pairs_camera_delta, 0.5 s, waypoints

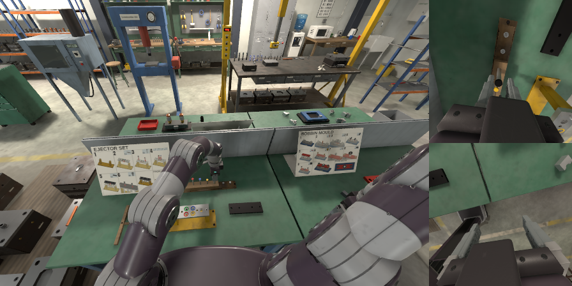R 493 280 576, 0 72 69, 100 -1 1, 94. L 0 190 873, 1 72 69, 9 69 -72, 29. Base. Camera 859, 0 -72 -69

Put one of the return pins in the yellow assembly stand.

R: position x=+0 y=+0 z=+0 | L: position x=+0 y=-2 z=+3 rotation rx=+0.2 ry=+0.1 rz=-0.1 | base forward=+0 left=+0 turn_left=+0.0
